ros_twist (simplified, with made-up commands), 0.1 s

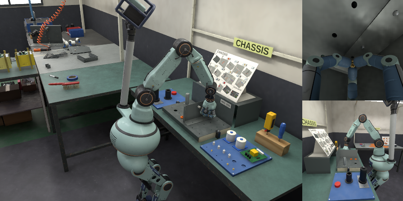R 434 -87 52, 16 15 -97, -11 98 14, 7, tips 0 -11 132, 11 4 132, -10 5 131. Base. Camera -631 -1295 961, 40 80 -45, 90 -44 0

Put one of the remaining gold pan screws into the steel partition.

twist: {linear: {x: 0.000, y: 0.003, z: -0.021}, angular: {x: 0.00, y: 0.00, z: 0.00}}
gripper: {position: 0.000}
thumb: {thumb_x: 0.000, thumb_y: 0.000, thumb_z: 0.000}
index: {index_x: 0.000, index_y: 0.000, index_z: 0.000}
middle: {middle_x: 0.000, middle_y: 0.000, middle_z: 0.000}
cmd_vel: {linear: {x: 0.000, y: 0.000}, angular: {z: 0.00}}
